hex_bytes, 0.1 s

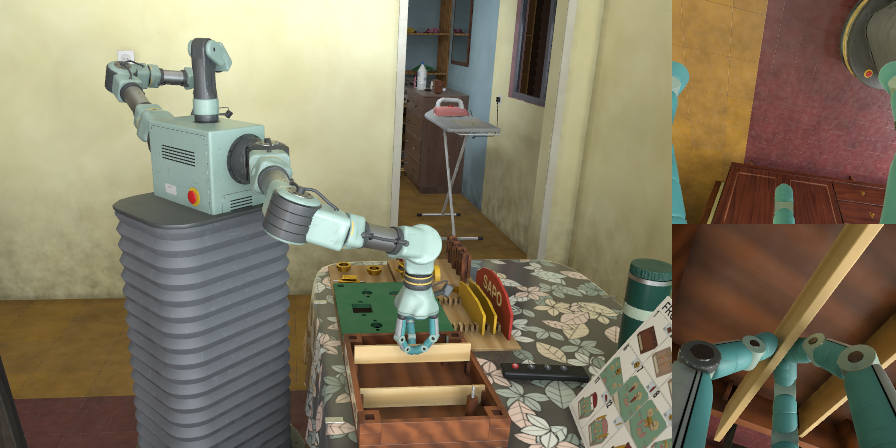R 176 646 1146, 0 100 2, 10 2 -100, 2, tips 0 -13 145, 5 4 142, -6 4 142. L -465 400 2139, 0 100 0, 73 0 -68, 142, tips 0 82 147, 71 -41 147, -71 -41 147. Base. Camera 737, 0 30 95, 100 -1 0

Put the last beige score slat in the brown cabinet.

80080181D800800800FFF800800800800800800800800800800800800800800800000800800800800800800800800800800800800
